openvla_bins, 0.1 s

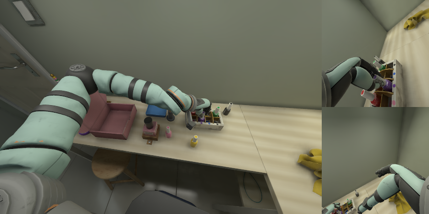R 314 -20 76, -31 -4 95, 89 -36 28, 81, tips 13 -10 103, 18 89 104, 3 90 105. L 183 30 465, 32 54 78, -83 55 -4, 10, tips 13 -27 105, 18 -50 106, 3 -50 105. Base. Head 19 36. Camera 471, -8 -65 -75

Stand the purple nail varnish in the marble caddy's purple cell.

128 128 128 128 128 128 255 128 128 128 128 128 128 128 128 128 128 128 128 128 128 128 40 128 128 128 128 128 128 128 127 128 128 128 128 128 128
